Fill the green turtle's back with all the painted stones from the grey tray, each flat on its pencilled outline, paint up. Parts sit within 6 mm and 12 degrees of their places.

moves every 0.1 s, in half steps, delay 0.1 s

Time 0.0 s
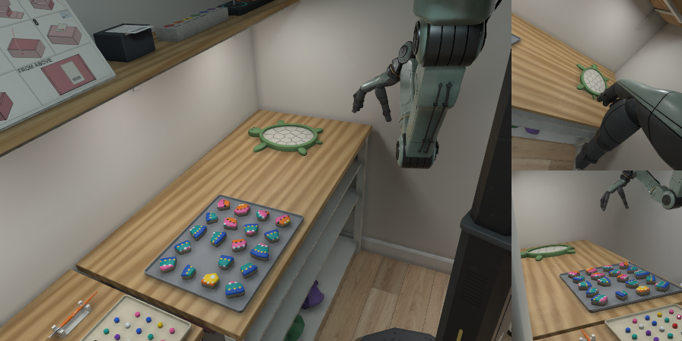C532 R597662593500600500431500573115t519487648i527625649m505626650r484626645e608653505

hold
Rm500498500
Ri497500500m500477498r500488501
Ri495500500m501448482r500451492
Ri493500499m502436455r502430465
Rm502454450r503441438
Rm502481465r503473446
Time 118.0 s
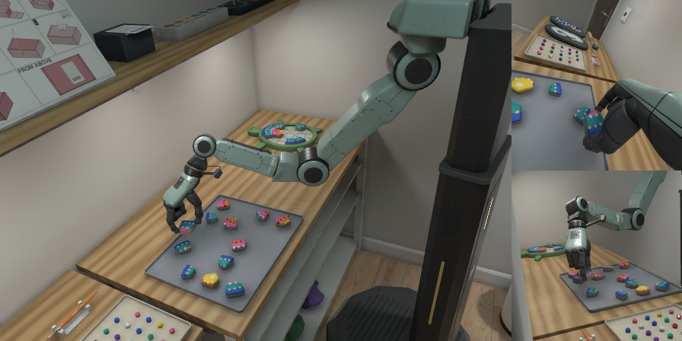C532 R434702506505599491410500457036t520518648i520592650m508554576r486551567e540672522

R546496600502546496500
R546496600502548496500
R546498600502550496500
R548498602500552496500
R548498602500554496500
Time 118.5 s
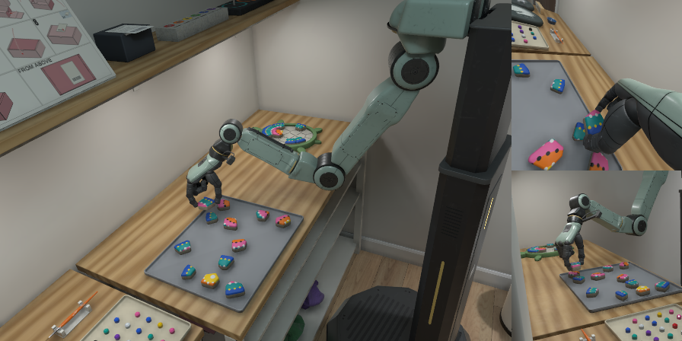C532 R447700533503599489400503501036t520518648i520592650m508554576r486551567e553680527

R546498602502556496500
R546498600501556494500
R546498600499558494500
R546500602500562496500
R546500602500564496500
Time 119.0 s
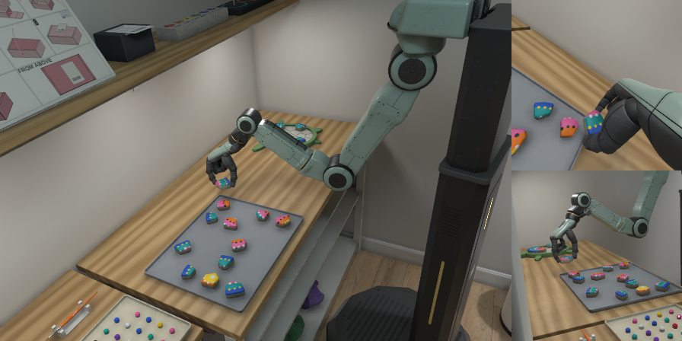C532 R460700560499599486415507552036t520518648i520592650m508554576r486551567e560683531

R546498600500566496500
R548500600497566494500
R548500602498568496500
R546500602498570496500
R546502600498572496500
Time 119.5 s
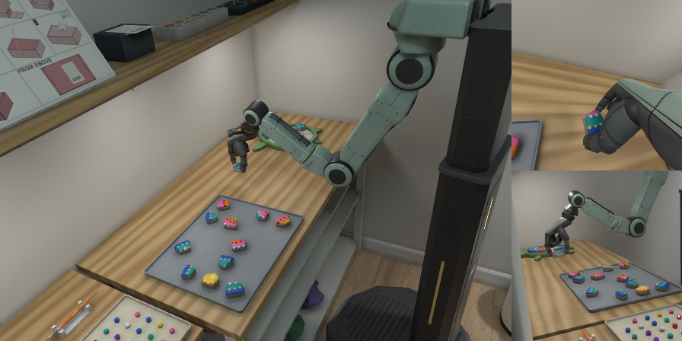C532 R473700588493599485463511592036t520518648i520592650m508554576r486551567e559682537

R546502600498576496500
R548502602498578498500
R548502600498578498500
R548504600496580500500
R548502600496582500500
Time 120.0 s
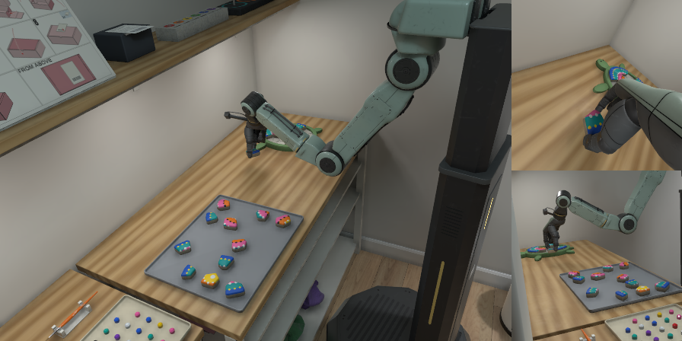C532 R486701615484598489533515593036t520518648i520592650m508554576r486551567e553675549

R548502598498584500500
R548502598498584502500
R543504588498578502500
R538502577498572502500
R535502569500566502500
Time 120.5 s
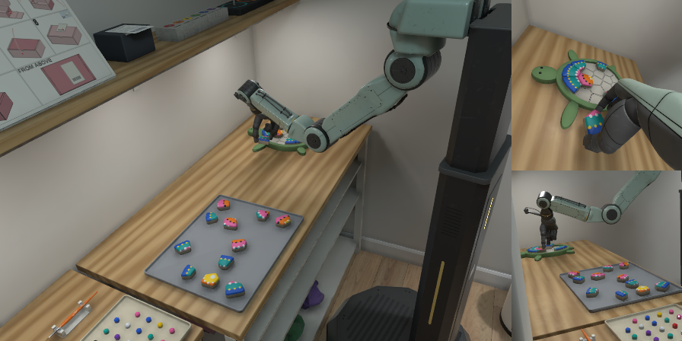C532 R498702641478597501588520543036t520518648i520592650m508554576r486551567e546659568

R530500561500558502500
R525500554500552504500
R523500546500544502500
R518500536500536502500
R512500523502524502500
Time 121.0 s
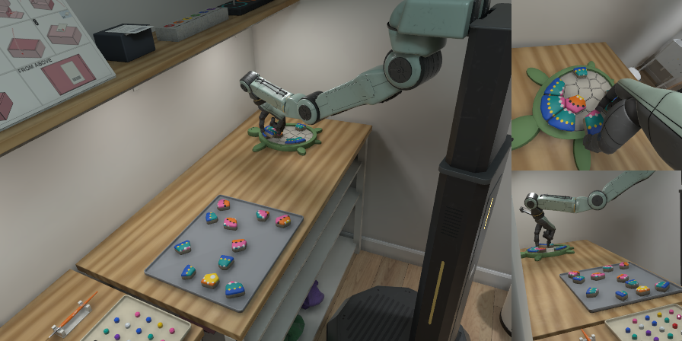C532 R505703657479597512597522495036t520518648i520592650m508554576r486551567e543641583

hold
R500498500500502500500
hold
hold
hold
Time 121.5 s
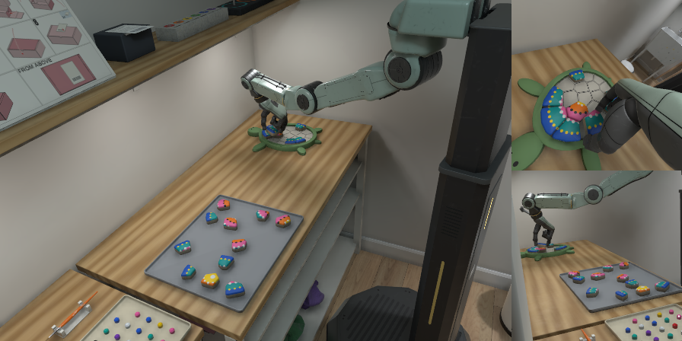C532 R506703659479597514597522487036t520518648i520592650m508554576r486551567e543639585

R502510500500498502500
R502518498
R502522498498500502500
R502522500
R502520500
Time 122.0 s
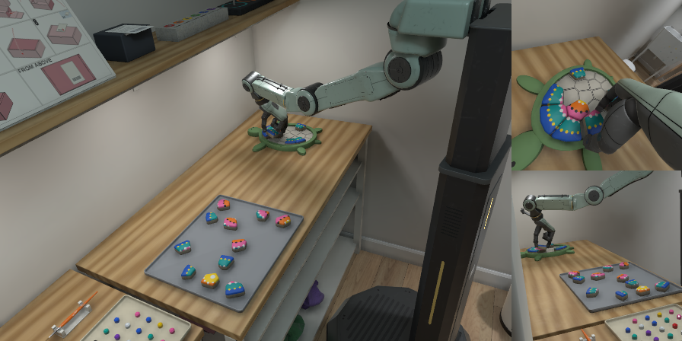C532 R506707659478597513596524488036t520518648i520592650m508554576r486551567e544640585

R500516500
R498510498
R500506498
R500502500
hold
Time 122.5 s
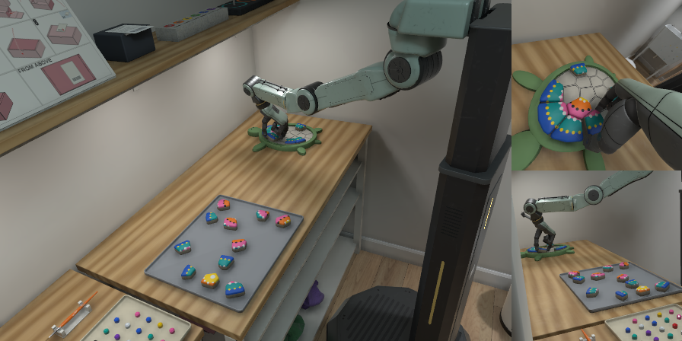C532 R507711658478597513596524488036t520518648i520592650m508554576r486551567e544639585

hold
hold
R500500500t501508499i500492499
R498502500t500499500i500499500
Ri500501500
R498498498
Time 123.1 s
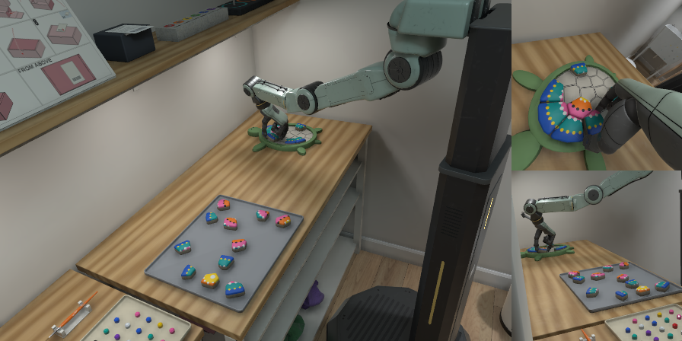C532 R506711659478597513596524488038t520516648i520592650m508554576r486551567e543639585

R498492498t500501500i500501500
R498484500t500499500i500501500
R498470500t500497500i500505500m500499505r500498505
R500458500t500498500m500500507r501497508
R504452500m500500507r501498509
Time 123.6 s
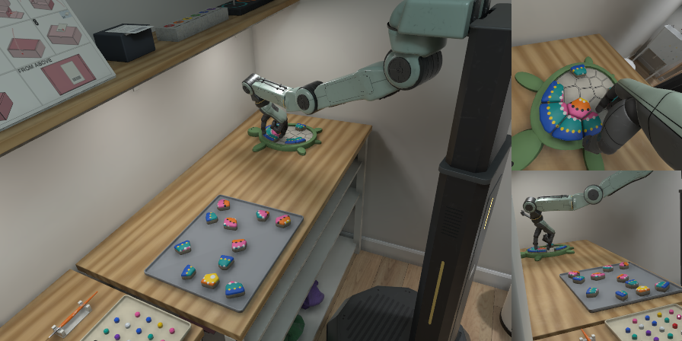C532 R506706659478597513596524488041t520514648i520596650m508553579r486550570e543639585

R506456499m500500507r500499507
R504474500m500499506r500500504
R502492500r500500502
Rm500500502r500500501
Rm500500501r500500501
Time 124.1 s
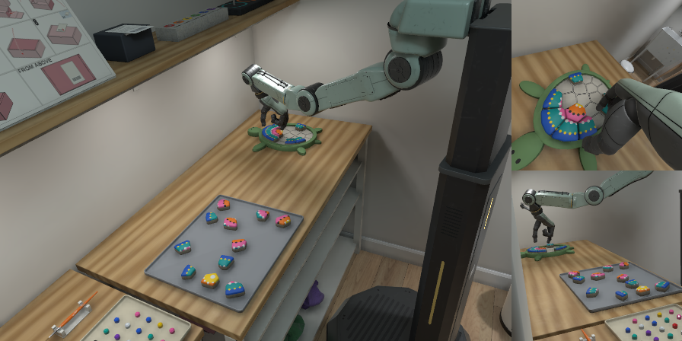C532 R507698659478597513596524488042t520514648i520598650m508552588r487548579e544640585

hold
Rt499497501i499504501
Rt499489501i499513501
Rt500480500i500518500
Rt501478498i501519498
Ri501514497
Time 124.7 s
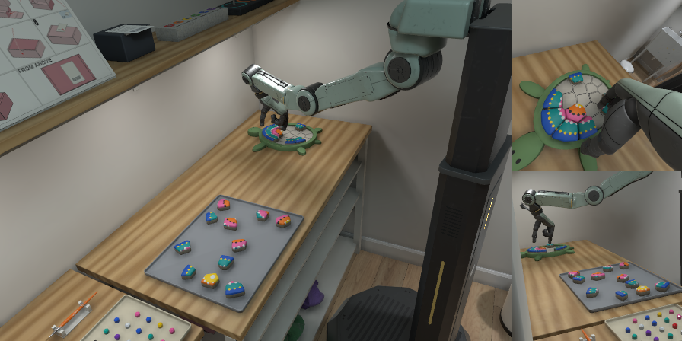C532 R507698659478597513596524488066t519499649i519614651m508552589r486548580e544640585

Rt500492499
hold
hold
hold
hold
R491500491500490500500t500507502i500492502
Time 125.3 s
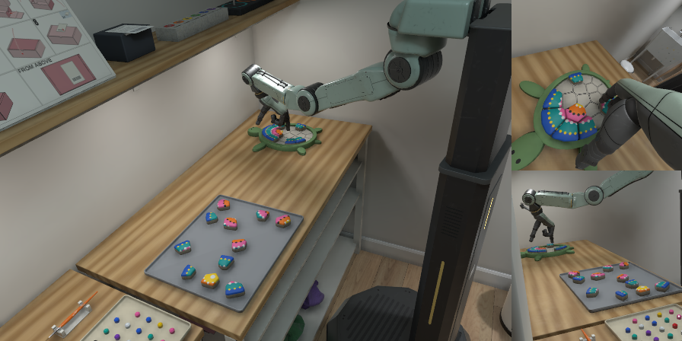C532 R507698659478597513596524488083t520487647i520625648m508552589r486548580e544640585

R480500482500480498500t500510502i500489502
R467500471500470498500t500512501i500487501
R458498462500460498500t500512500i500489500
R451500451500450496500t500509500i500490500
R442500441499442494500t500509500i500490497
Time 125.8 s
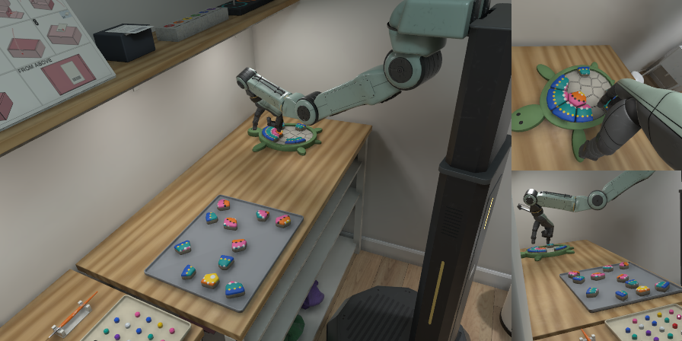C532 R497698649477597505596522520057t520504649i520607650m508552589r486548580e542648576

R440500438499438494500t500508498i500489491
R441502435502436496500t500510492i500495494
R445504435502436496500t500509489i500496492
R447504433502438496500t500503494
R447502431502438496500t500501495
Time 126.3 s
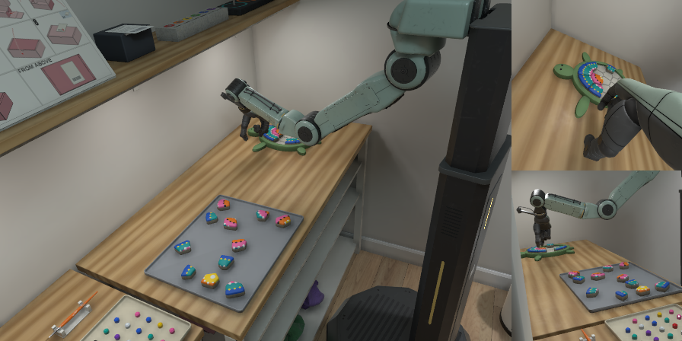C532 R481699631483598493568517571037t520517640i520594639m508552589r486548580e540660561

R449504429502438496500t498500498
R451504428502438498500t498501498
R455504428504436498500t500501499
R457506426504436498500
R458506422504438498500
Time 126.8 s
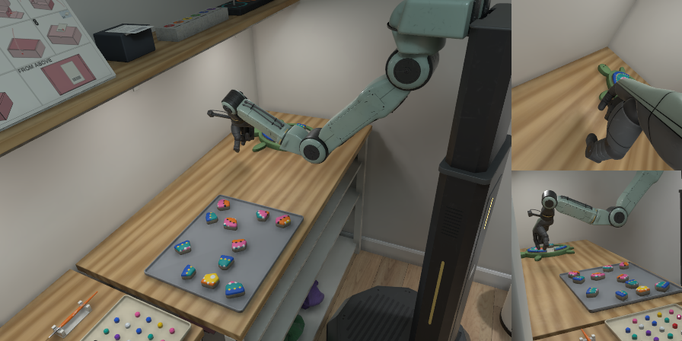C532 R469700611493599489516512598036t519518637i520594638m508552589r486548580e543669547

R460506422504438500500
R462508421502438500500
R466508419502438500500
R466508417504438502500
R470510417504438502500
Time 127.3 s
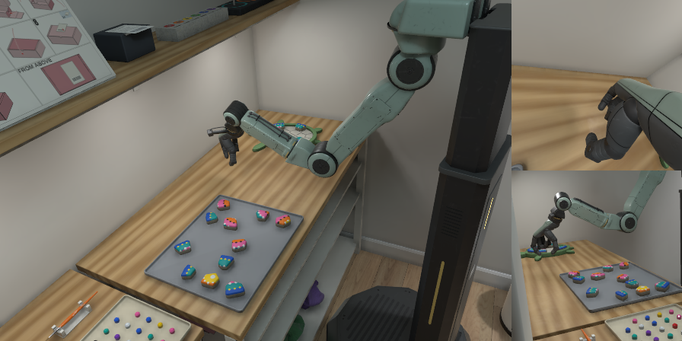C532 R459702588500600491457508590036t520518637i520594638m508552589r486548580e549676537

R472510414504438502500
R472510414502436504500
R475510414502438504500
R477508412502438504500
R481508409502438504500
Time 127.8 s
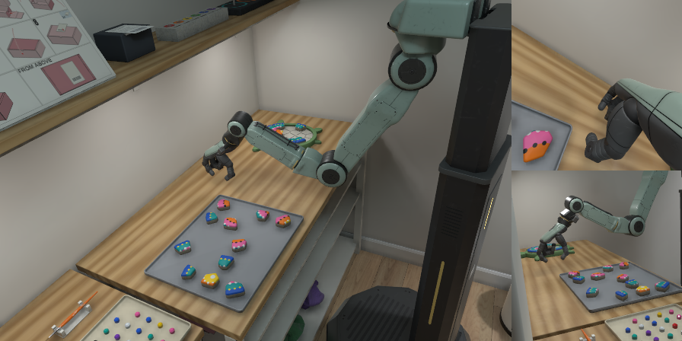C532 R452704564502600497414503550036t520518637i520594638m508552589r486548580e554681531

R483504407500438504500
R485502407500436504500
R485500407500436504500
R487502407498438504500
R492512418498446504500
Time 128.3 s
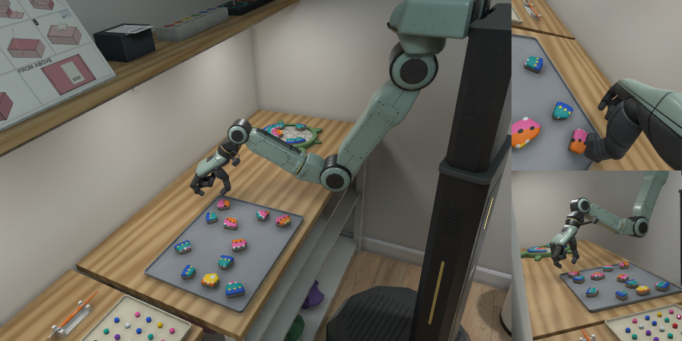C532 R447705539499600500400499492036t520518637i520594638m508552589r486548580e554681527

R495522432498456502500
R497526450498468502500
R496520464498478502500
R498512482498488500500
R500502496
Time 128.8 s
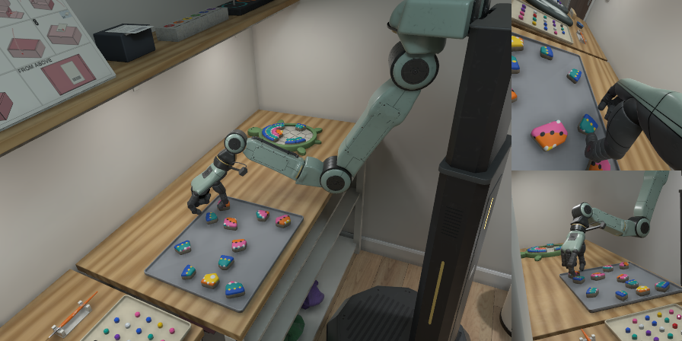C532 R446710526497600500406497465036t520518637i520594638m508552589r486548580e554681525

hold
hold
hold
R500516500t501501497i501499497
R502530502t502504492i502496492
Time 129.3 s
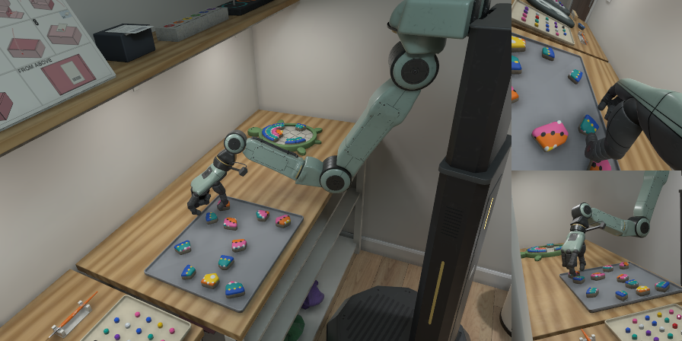C532 R446711526497600499406497465035t520519636i520594637m508552589r486548580e554682525

R502534502i502496493
R500530500t501504495i501495496
R500522500t501504498i501495499
R500514500
Ri500495500
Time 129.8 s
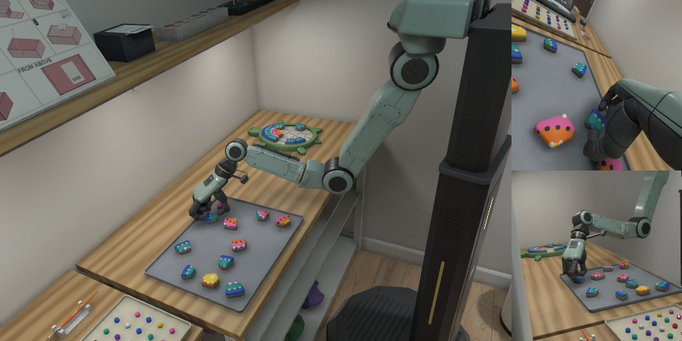C532 R446718526497600499406497465025t522525628i523586630m508552589r486548580e556683525

Rt500502500i500495500
Rt500504500i500495500
Rt500504500i501495500
Rt500504500i500495500
Rt500501500i500498499
Rt501504499i501495498m500500498r500500498
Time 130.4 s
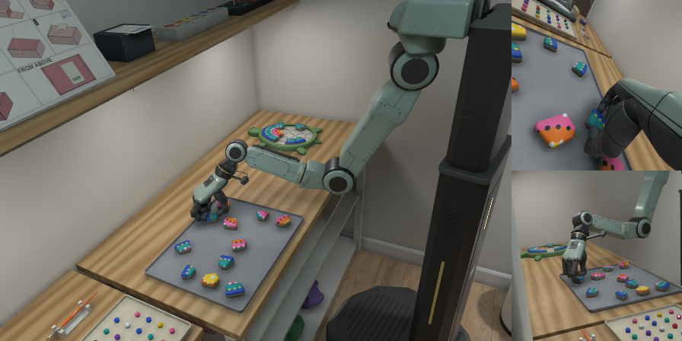C532 R446718526497600499406497465019t522528629i523580631m508552589r486548580e556683525

Rt501507497i502492496m500500496r500500496
R500494500t501508497
R500486500t500509497i502489496m500500496r500500496
R500472500m500500496r500500497
R502460502500502500500m500500496r500500497
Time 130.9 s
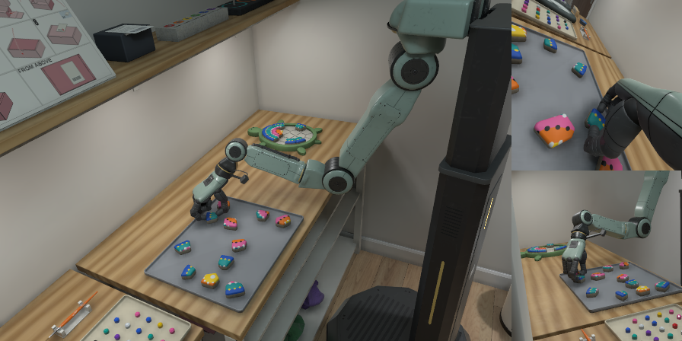C532 R447716526497600499406497465018t523529629i523581631m508553584r486549575e556682525

R510456515498508500500m500500496r500501497
R521462530498516500500
R533472547500526500500m500500496r500501497
R544480564500536500500
R554488583500546500500m500501497r500501497
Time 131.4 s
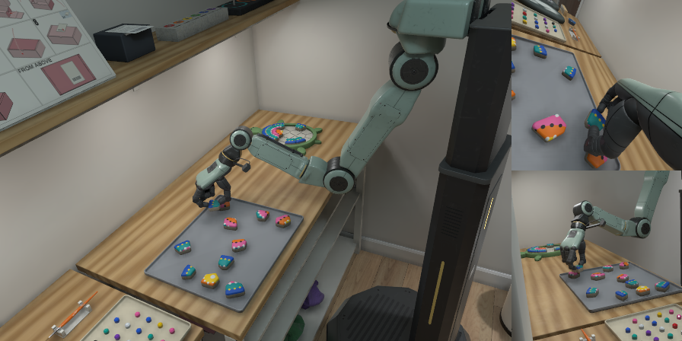C532 R452707534496600499402496480018t523529630i523580631m508553578r486550570e561685527

R564494596500552500500
R568496602500554500500
R570494602500556500500
R570494602500556500500
R568496602502556500500
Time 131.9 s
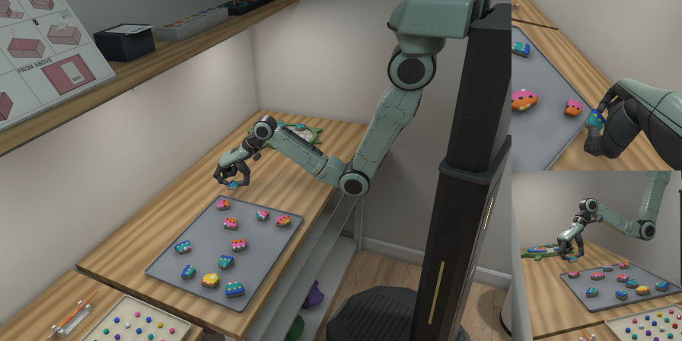C532 R470705561495600499405495530019t523529630i523580631m508554576r486551568e574689528

R568496602502556500500
R568496604502558500500
R568498604502558500500
R568500602502556500500
R568500602502556500500
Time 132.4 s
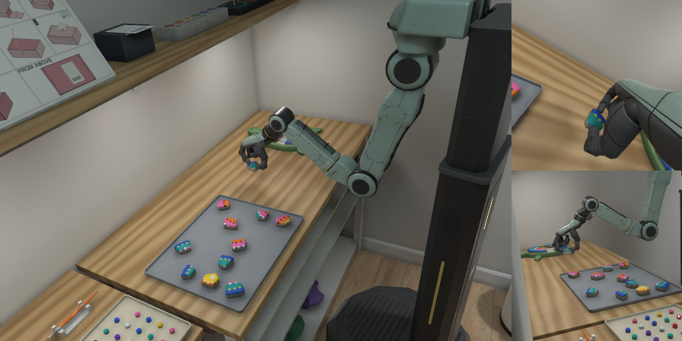C532 R489704589494600502434494575019t523529630i523580631m508554576r486551568e580690529

R568500602504556498500
R568500602504556498500
R566500604502556500500
R566500604502556500500
R568502604504558498500
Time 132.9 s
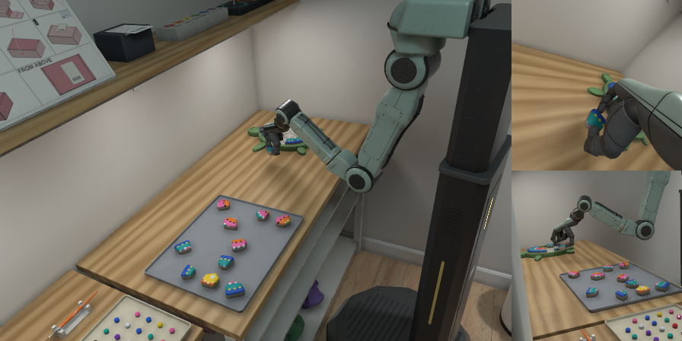C532 R507704617495600505480494598019t523529630i523580631m508554576r486551568e578688537

R568504602504556498500
R566504602504556498500
R566504604504556498500
R566504604502556498500
R566504604502556500500
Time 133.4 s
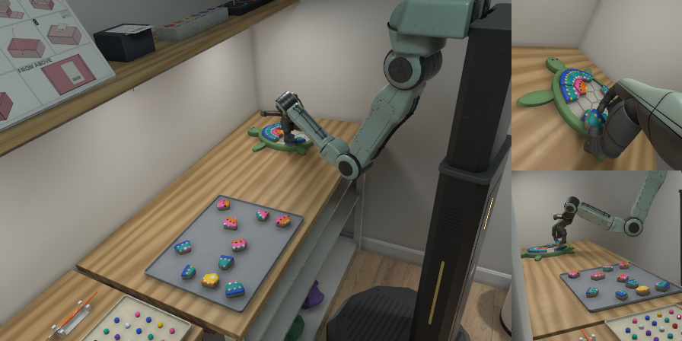C532 R526705645500600508533492594019t523529630i523580631m508554576r486551568e571682552

R566504602504556498500
R559502589504548498500
R547502572502540498500
R535502553502530498500
R524502538502520498500
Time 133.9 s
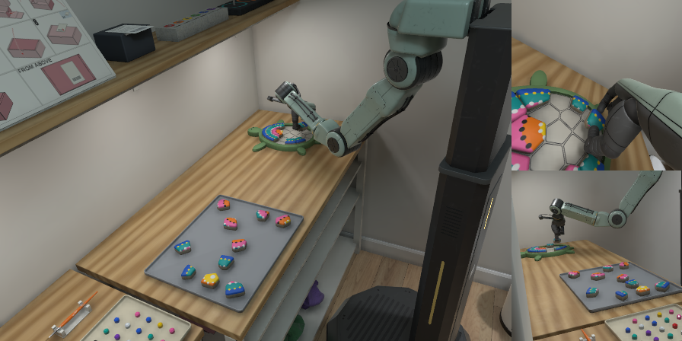C532 R542706669504600508571491570019t523529630i523580631m508554576r486551568e566670570

R512502521502510500500
R503500508502504500500
R500500500
hold
Rt499509496r500501499
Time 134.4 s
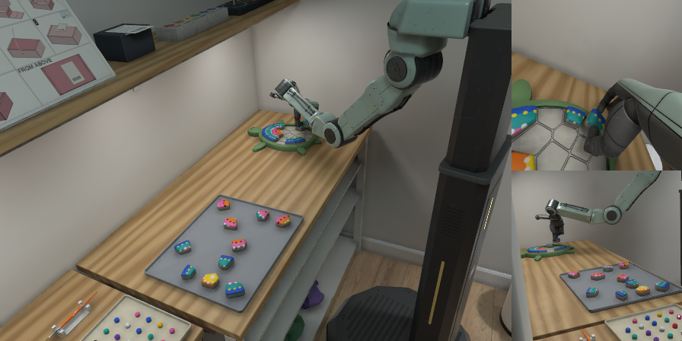C532 R544707673505599509576490565019t523529630i523580631m508554576r486551568e566668573

hold
hold
R500510498498494498500
R500520498498490496500
R502526498498492496500
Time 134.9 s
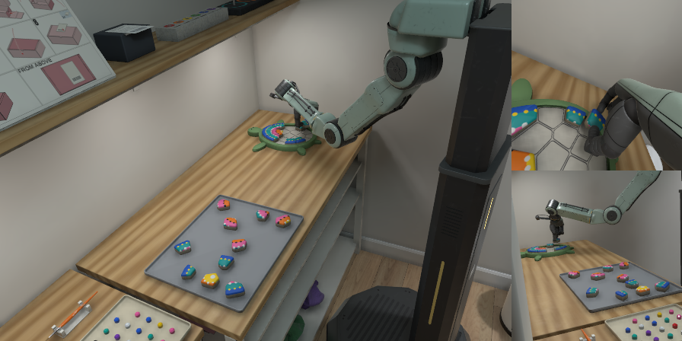C532 R544708673506600508574490567019t523529630i523581631m508554576r486552567e566669572

R500524500500494498500
R500520500
R500516500
R500510500
R500508500
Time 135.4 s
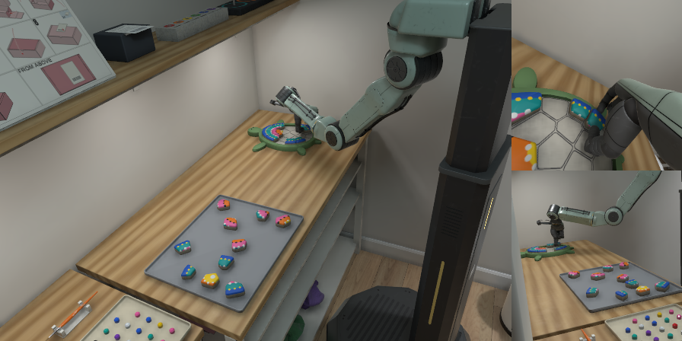C532 R544714673507599508571489570019t522529630i523581631m508554576r486552567e567670571

hold
hold
Rt499507497i501492497
R500502500t500502499i501497499
R502502500t500499500i500501500
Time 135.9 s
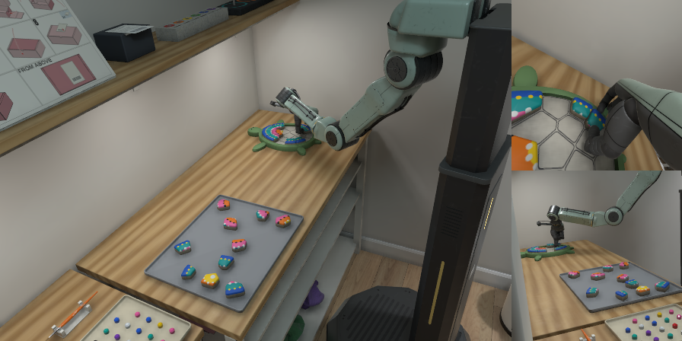C532 R544715673507599508571489569019t523530629i523581632m508554576r486552567e567670571

R502500500
R502494500t500498500i500501500
R500486500t500498500i500501500
R500474500t499496500i499505500m500499505r500498505
R498464498t499494501i499508499m500498508r500498506
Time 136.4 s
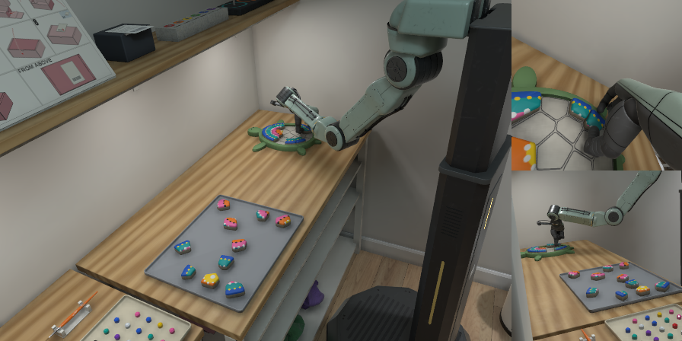C532 R545713673507599508571489570022t523527629i523582632m508554576r486551567e567670571

R492464481500492500500t497492506i498509503m500498509r500499506
R486470461498482500500t497490512i498507507m500500507r500499507
R480478438498472500500t497494511i498505509m500501505r500499506
R474482422500464500500t497497505i499504507m500501503r500499505
R473490408500456500500t500500501i499503504m500500502
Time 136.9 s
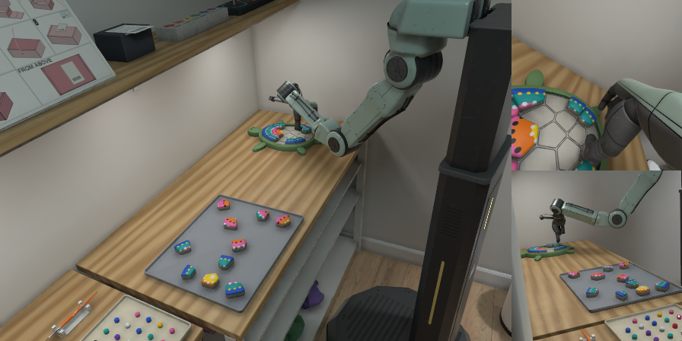C532 R541705663506599508559490580039t519515641i520595640m508552588r487549578e570678561

R468496401498452500500t501500500m500500501
R465498393498448500500
R462500381498444500500
R459500373498440500500
R457500370496438500500
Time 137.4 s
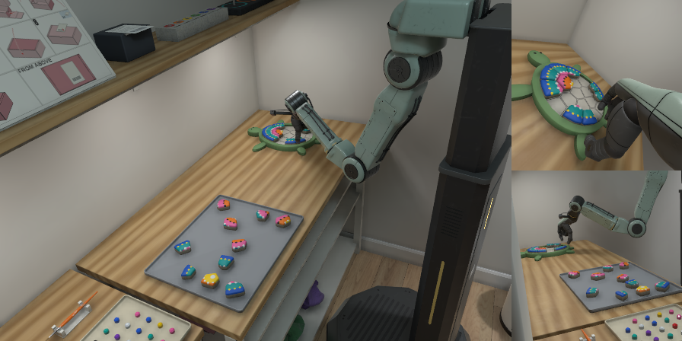C532 R532703633501599510514490598040t519516642i519597642m508552589r486548579e583690537

R457500370496438500500
R457502370496438500500
R457502372496436500500
R457500372496436500500
R455502370496438500500
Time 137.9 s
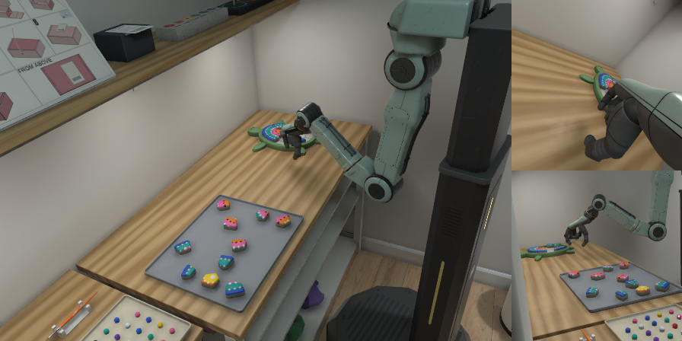C532 R520703598497600508457491590040t519515641i519597642m508552589r486548579e597693519

R455504370496438500500
R455504370496436500500
R457502372496438500500
R457504370496438500500
R455504370496436498500
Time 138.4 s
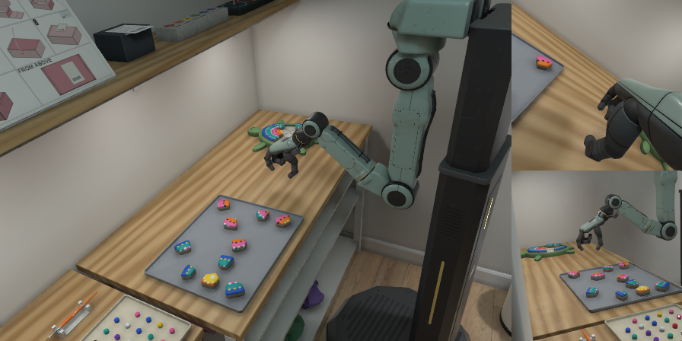C532 R508703562494600505414493551040t519515641i519597642m508552589r486548579e605694514

R455506370496436498500
R455506370496438498500
R455506370496438498500
R455506370496436500500
R455508372496436500500
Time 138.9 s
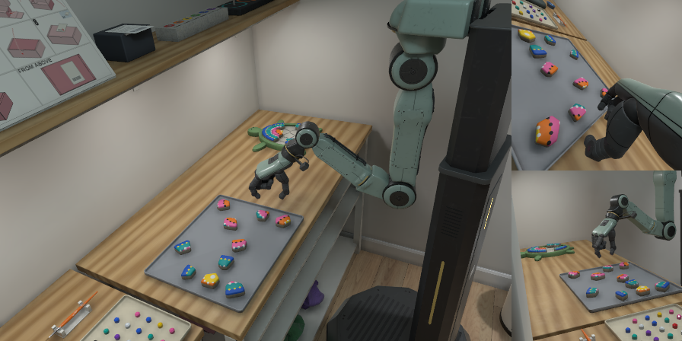C532 R497705526495600501400495494040t519516641i519597642m508552589r486548579e600694516

R455508370496438498500
R455506370498438498500
R455506370498438498500
R455506370498438498500
R455502368496438500500
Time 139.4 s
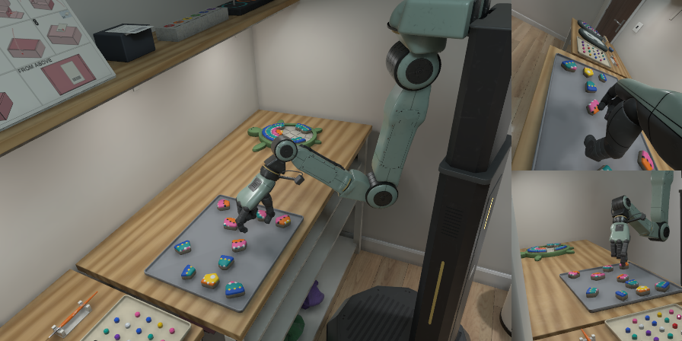C532 R485706491497600499420497440040t519516641i519597642m508552589r486548579e580691515

R455500370496438500500
R455500370498438500500
R458502378498442500500
R463506393498450500500
R472510414498460500500
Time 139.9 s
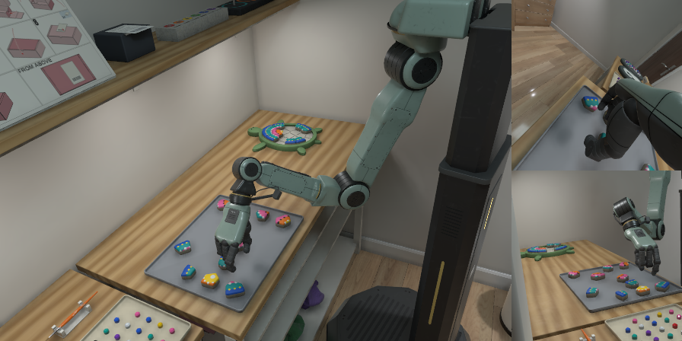C532 R474707457499600498465498406040t519516641i519597642m508552589r486548579e556682505

R480514438498470500500
R486512461498482500500
R492506483498492500500
hold
hold
